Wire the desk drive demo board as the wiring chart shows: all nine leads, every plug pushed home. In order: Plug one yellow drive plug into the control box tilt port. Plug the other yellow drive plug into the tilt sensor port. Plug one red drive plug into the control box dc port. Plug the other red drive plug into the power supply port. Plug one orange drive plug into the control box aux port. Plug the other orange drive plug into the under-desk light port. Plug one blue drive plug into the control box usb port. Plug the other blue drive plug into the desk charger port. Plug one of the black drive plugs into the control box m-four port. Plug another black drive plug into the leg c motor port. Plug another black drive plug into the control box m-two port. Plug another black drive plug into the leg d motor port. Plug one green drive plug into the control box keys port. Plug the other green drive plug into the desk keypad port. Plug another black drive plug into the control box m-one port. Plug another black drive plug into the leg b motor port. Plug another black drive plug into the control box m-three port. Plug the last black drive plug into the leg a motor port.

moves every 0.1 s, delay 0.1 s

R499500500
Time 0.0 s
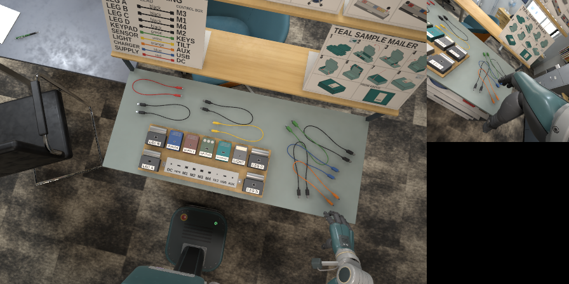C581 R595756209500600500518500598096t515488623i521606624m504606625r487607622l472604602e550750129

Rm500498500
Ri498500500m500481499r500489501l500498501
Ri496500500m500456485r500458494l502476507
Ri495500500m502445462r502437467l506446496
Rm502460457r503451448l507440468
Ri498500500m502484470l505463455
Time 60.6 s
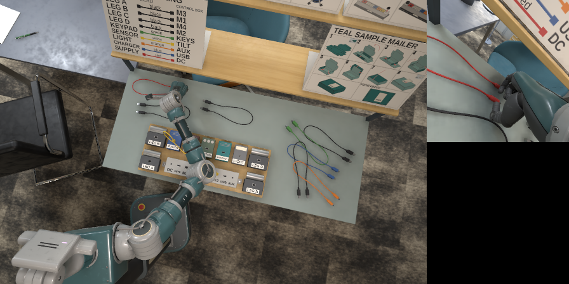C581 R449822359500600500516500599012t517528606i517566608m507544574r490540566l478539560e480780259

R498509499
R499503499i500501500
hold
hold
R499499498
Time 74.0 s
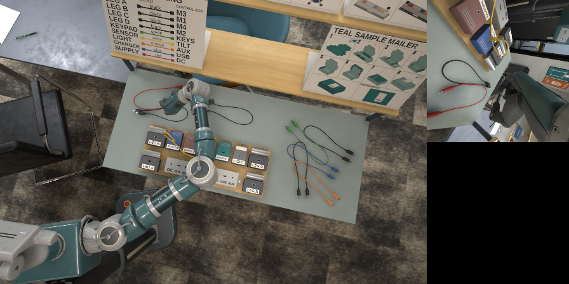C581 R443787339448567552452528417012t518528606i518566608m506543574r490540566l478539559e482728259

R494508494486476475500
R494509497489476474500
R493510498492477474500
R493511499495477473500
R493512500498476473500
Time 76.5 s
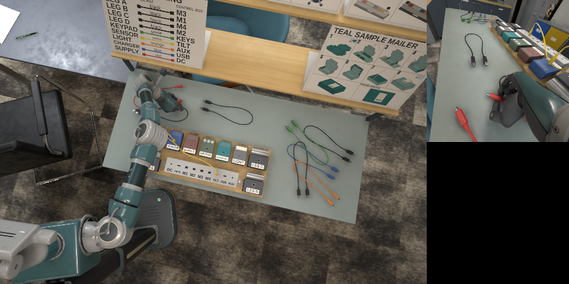C581 R450827350532592524559500419012t518528606i518566608m506543574r490540566l478539559e436742290

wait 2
Rt500502501i500498501
Rt500505501i500496501
Ri500495500
Ri500495500
Ri500495500
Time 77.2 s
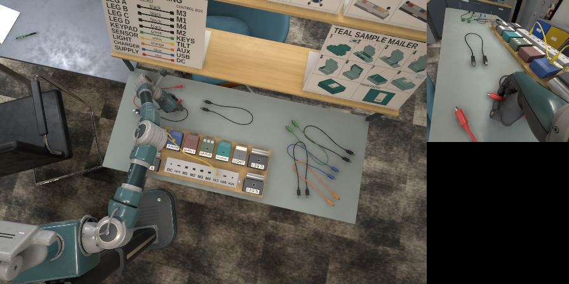C581 R450827349533591524559500419008t518530607i518564608m506543574r490540566l478539559e435743290

Rt499502500i500495500
Ri501495500
Rt500503500i501494500
Rt500503500
Rt500504497i501495497
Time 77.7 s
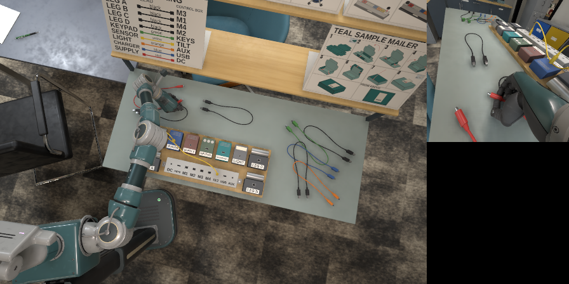C581 R450827349533591524559500419002t518534607i519559608m506543574r490540566l478539559e435743290

Rt501514492i502486491m500500498r500500498l501500498
Rt503522486i505479485m500500497r500500497
Rt503523485i503478484r500500497l501500497
R499497498m501500497r500500497
R498493498m501500497r500500497l501500498
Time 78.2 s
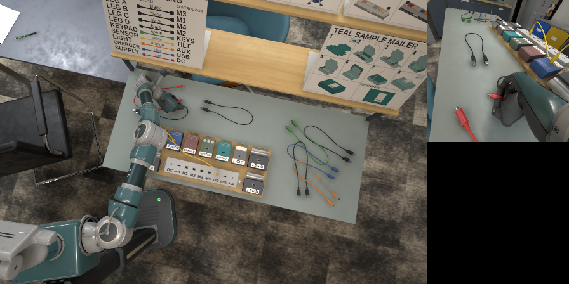C581 R450827350533591524559500419000t517536605i520557607m506543571r490540564l479539558e435743290

R498487498t504523485m500500497r500500497l500500498
R499482498t503519488i504481487m500500497r500500497l500500498
R500486498t503515491i503484490m500500497l500500498
Rt502511494i502488494m500500497r500501497l500501498
Rt501510494i502489494m500500497l500501498
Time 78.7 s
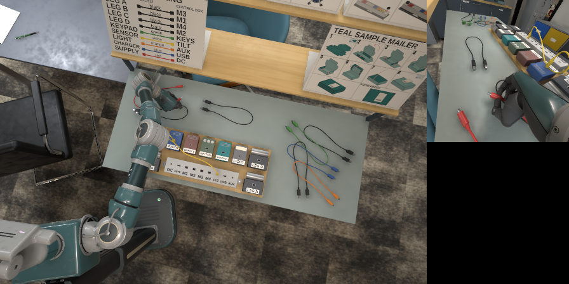C581 R450822350532592524559500419000t517536606i519557607m507543566r490540559l479539554e438739290

Rt501511494m500501498l500501498
Rr499501499
hold
R500499499
Rm500501499r500502499l500501500
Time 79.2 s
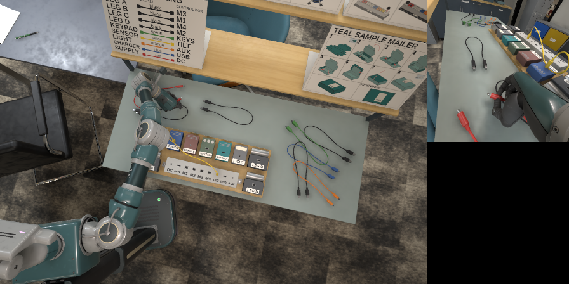C581 R450822350532592524559500419000t517536606i519557608m507544563r490541557l478541551e438739290

R500499499
hold
hold
R499480498
R500461498
R500448497500497499500t502512494i502487493
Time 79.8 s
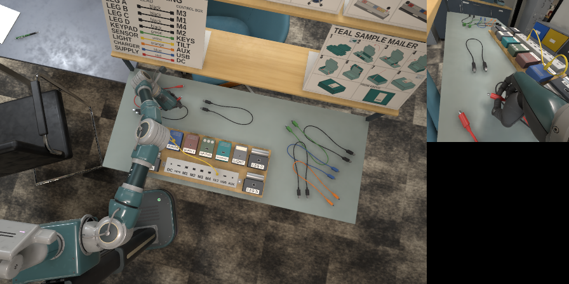C581 R450817350532591524559500419000t517536606i519557608m507545562r490543556l478542551e439737290

R500445496500494498500t502515492i503485491
R501442496500491498500t503517490i502483489
R502443495499490498500t504520487i502482487
R502443495499489497500t505522486i504480486
R502443495500488497500t505524484i505479484
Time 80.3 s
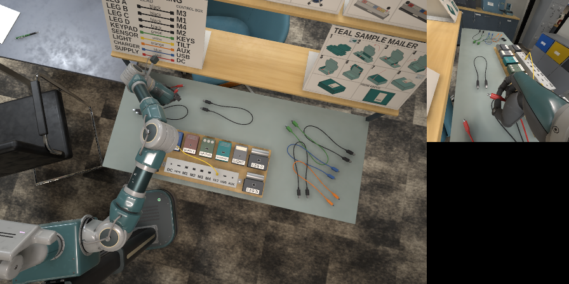C581 R451788348531591528570498428000t517536606i519556608m507545562r490543556l478542551e449718285

R502443494500487497500t504522485i505480485
R503443493500487497500t503520487i504482487
R503443494500486497500t504520487
R502443494500485496500
R502443494501484496500t503516491i503485491m500501499r500501499l500501499
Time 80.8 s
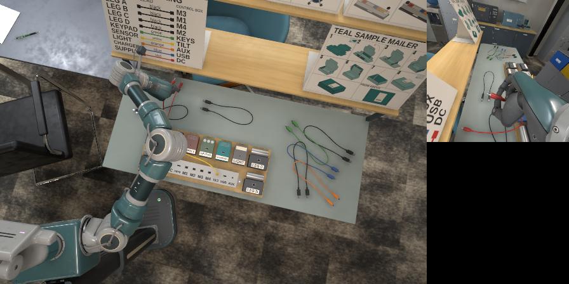C581 R453759346528589536585495448000t517536606i519556608m507545562r490543556l478542551e458702276

R502443494501484497500t502511494i502489494
R503443494501484497500
R503444494501484496500m500499501
R502443494502484496500
R501443494502484497500
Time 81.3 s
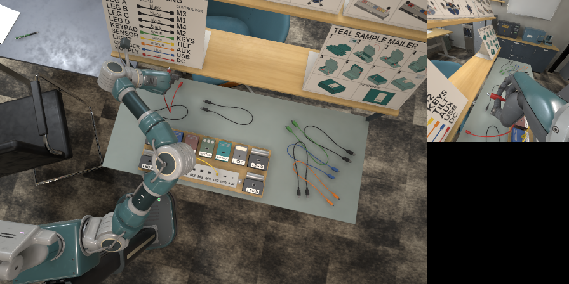C581 R454729344521587544596490475000t517535606i519556608m507545562r490544555l478543550e466691263

R501443495502484497500
R501443496502484497500e507486479
R501443496502485497500
R500443496502485497500
R500443497502485498500
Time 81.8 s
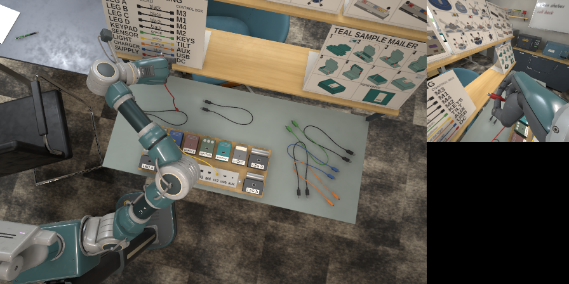C581 R455699343511585552599485502000t517535606i519556608m507545562r490544555l478543550e470683252

R500443498503486498500
R499443498503487498500
R499443498502488498500t503513493i502488493r500499501l501499501
R499444498502490499500t503512494i502489494e486483495
R499447498502491499500
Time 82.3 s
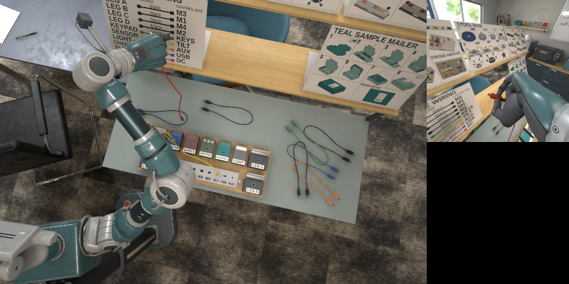C581 R455670343501583556595482525000t517535606i519556608m507545562r490543556l478542551e468677247

R498454498502493499500t502512494
R499464498502495499500t502514492i499487492
R499480498t503517490i499485490
R499492498t503513493i499489493r499501499
Rt503512494i502490494
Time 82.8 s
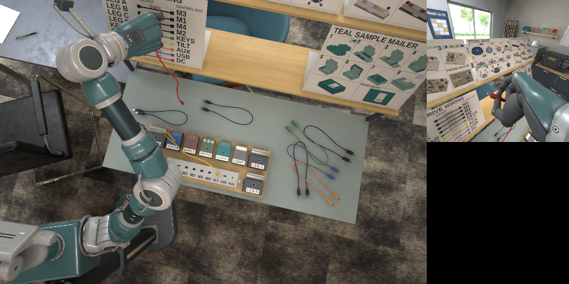C581 R455652343496582557592481534000t517535606i519556608m507545562r490543556l478542551e460670247

hold
hold
hold
R498500498
hold
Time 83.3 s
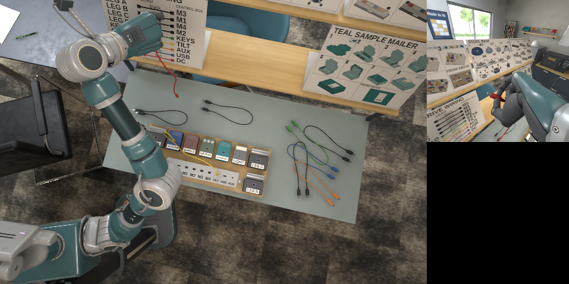C581 R455652343496582558592480534000t518535606i519556608m507545562r489543556l478542551e460670247

hold
hold
hold
R498498498
R498493498e501494500
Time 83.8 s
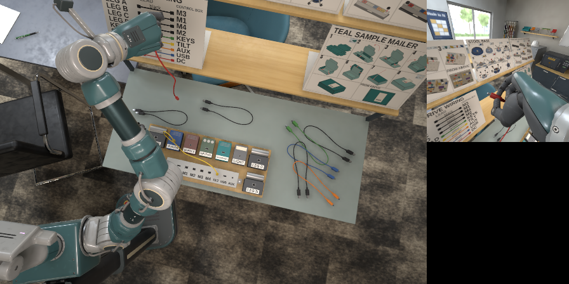C581 R455652343496582558592480534000t518535606i519556608m507545562r489543556l478542551e460670247

R498485499e501486500
R498477498e500479501
R499472498e497477502
R499473498e498477502
R498475499e500478501
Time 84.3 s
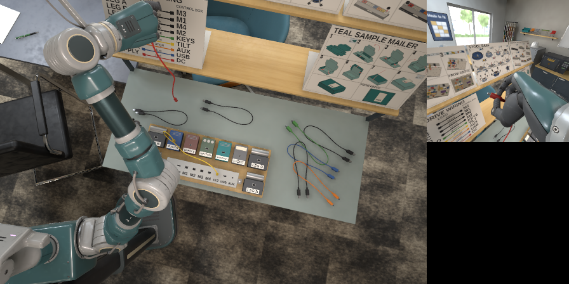C581 R455643343496582558592480533000t518535606i519556608m507545562r489543556l478542551e459662247

R499477499e501478501
R499476498e501478500
R499476497e501479500
R498477497e501480501
R498481498e503482500
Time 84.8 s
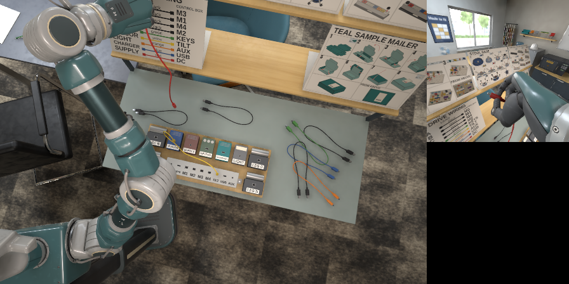C581 R455630343496582558592480534000t518535606i519556608m507545562r489543556l478542551e458649247

R499489499e506486499
hold
R499499498
Rt501512494
hold
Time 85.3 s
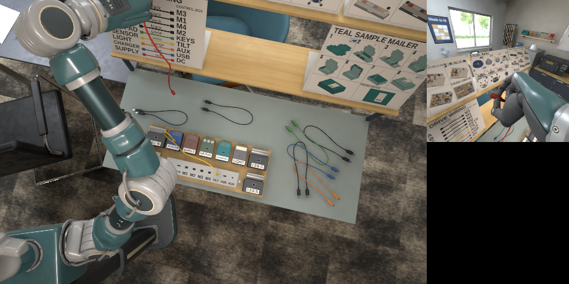C581 R455626343496582558592480534000t518535606i519556608m507545562r489543556l478542551e460644247

hold
hold
B500500498
B500500491
B500500479
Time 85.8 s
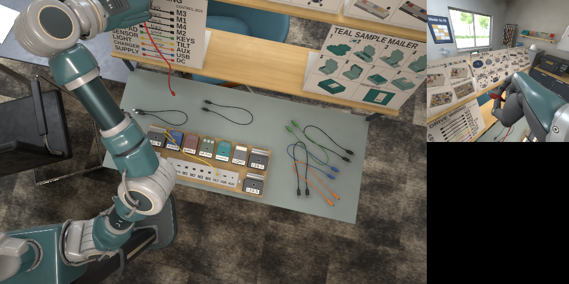C581 R455626343497582558592480533000t517535606i519556608m507545562r489543556l478542551e460643246

B500500465
B500500453
B500499443
B500499435
R498499499500499500500 B500500428
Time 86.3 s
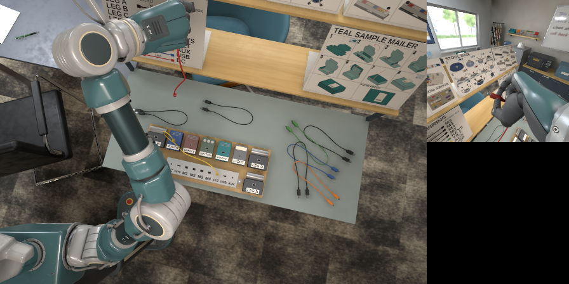C581 R478626328506582557596480519000t517535606i519556608m507545562r489543556l478542551e467643234

B500500423
B501500421
B501500420
B500500422
B500499426
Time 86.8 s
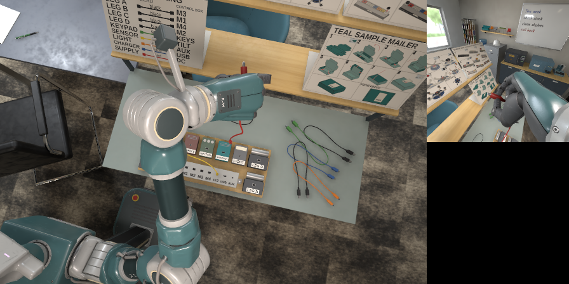C581 R513626294521582554598480492000t517535606i519556608m507545562r489543556l478542551e476644208

B500499432
B500500440
B500500450
B500500461
B500500473
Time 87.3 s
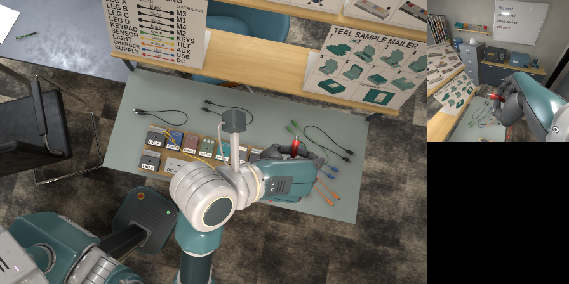C581 R533626260532582548594480470000t517535606i519556608m507545562r489543556l478542551e478644183

B500500486
hold
hold
hold
hold
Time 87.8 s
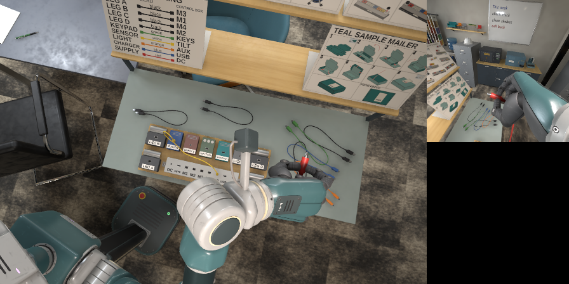C581 R536626255534582547592480467000t517535606i519556608m507545562r489543556l478542551e477643178

hold
hold
hold
hold
hold
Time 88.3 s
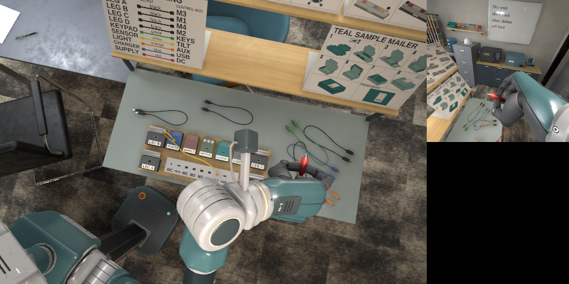C581 R536626255534582547592480467000t517535606i519556608m507545562r489543556l478542551e477644178

hold
hold
hold
hold
hold
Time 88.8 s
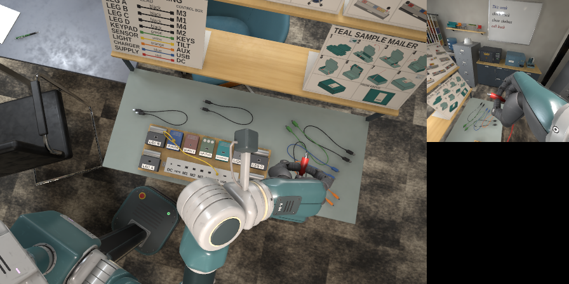C581 R536626255534582547592480467000t517535606i519556608m507545562r489543556l478542551e477644178

hold
hold
hold
hold
hold
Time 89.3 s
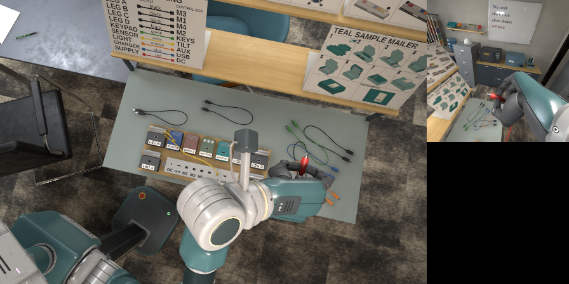C581 R536626255534582547592480467000t517535606i519556608m507545562r489543556l478542551e477644178

hold
hold
hold
hold
hold
